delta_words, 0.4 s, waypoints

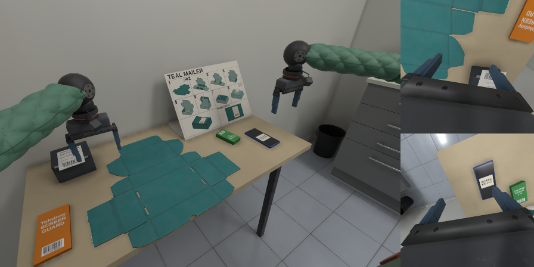R 344 356 751, 0 100 -1, -87 0 -48, 110. L -338 389 512, 0 100 -1, -87 0 -48, 110. Base. Camera 504, -1 54 84, 100 2 0

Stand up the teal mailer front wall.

R right 2 up 5 near 5 tipaway 0 L right 2 up 6 near 5 tipaway 0 B418501510
